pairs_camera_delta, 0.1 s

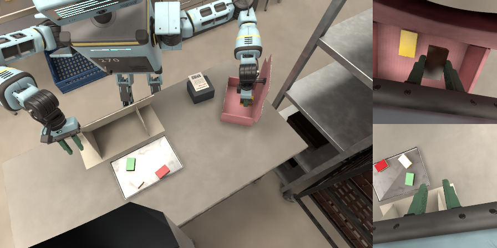R -414 93 813, 17 75 64, -92 36 -17, 30. L 304 -116 1107, 20 51 84, -23 86 -46, 35. Base. Camera 1010, -2 -47 -88

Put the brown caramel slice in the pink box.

R: position x=+0 y=+0 z=+0 | L: position x=+10 y=+22 z=+32 rotation rx=+0.0 ry=+0.1 rz=+0.0 grip=-1 | base forward=+0 left=+0 turn_left=+0.0
